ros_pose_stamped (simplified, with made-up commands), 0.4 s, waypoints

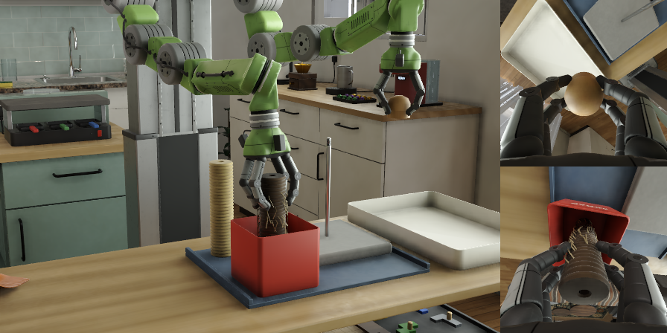R 698 -136 182, 14 2 -99, -11 99 0, 35, tips 19 -25 146, 18 26 146, -18 28 146, -18 -27 146. L 590 293 327, 0 0 -100, -71 -70 0, 33, tips 19 24 145, 18 -24 145, -18 -24 146, -18 26 146. Base. Camera 1865 -860 556, -85 49 -22, 50 87 -1
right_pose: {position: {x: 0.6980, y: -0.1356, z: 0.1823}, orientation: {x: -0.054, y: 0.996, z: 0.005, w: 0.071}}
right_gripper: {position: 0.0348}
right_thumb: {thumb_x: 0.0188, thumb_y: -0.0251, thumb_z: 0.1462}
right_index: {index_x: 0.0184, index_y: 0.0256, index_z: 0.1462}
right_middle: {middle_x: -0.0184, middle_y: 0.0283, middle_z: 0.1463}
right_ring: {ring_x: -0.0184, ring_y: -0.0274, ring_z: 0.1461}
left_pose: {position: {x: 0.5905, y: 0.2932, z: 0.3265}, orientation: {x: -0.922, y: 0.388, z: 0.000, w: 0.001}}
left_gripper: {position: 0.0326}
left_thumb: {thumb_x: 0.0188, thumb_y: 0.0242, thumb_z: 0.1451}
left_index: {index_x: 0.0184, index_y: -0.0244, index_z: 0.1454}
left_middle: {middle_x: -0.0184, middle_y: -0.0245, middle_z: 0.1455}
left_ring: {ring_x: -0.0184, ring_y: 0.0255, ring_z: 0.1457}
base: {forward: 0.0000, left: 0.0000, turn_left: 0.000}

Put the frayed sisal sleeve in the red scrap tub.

right_pose: {position: {x: 0.6976, y: -0.1355, z: 0.1791}, orientation: {x: -0.054, y: 0.996, z: 0.005, w: 0.072}}
right_gripper: {position: 0.0197}
right_thumb: {thumb_x: 0.0188, thumb_y: -0.0201, thumb_z: 0.1442}
right_index: {index_x: 0.0194, index_y: 0.0176, index_z: 0.1442}
right_middle: {middle_x: -0.0174, middle_y: 0.0203, middle_z: 0.1442}
right_ring: {ring_x: -0.0174, ring_y: -0.0194, ring_z: 0.1441}
left_pose: {position: {x: 0.5903, y: 0.2932, z: 0.3269}, orientation: {x: -0.922, y: 0.388, z: 0.000, w: 0.001}}
left_gripper: {position: 0.0179}
left_thumb: {thumb_x: 0.0179, thumb_y: -0.0033, thumb_z: 0.1333}
left_index: {index_x: 0.0244, index_y: 0.0166, index_z: 0.1234}
left_middle: {middle_x: -0.0124, middle_y: 0.0166, middle_z: 0.1245}
left_ring: {ring_x: -0.0124, ring_y: -0.0175, ring_z: 0.1227}
base: {forward: 0.0000, left: -0.0001, turn_left: 0.000}
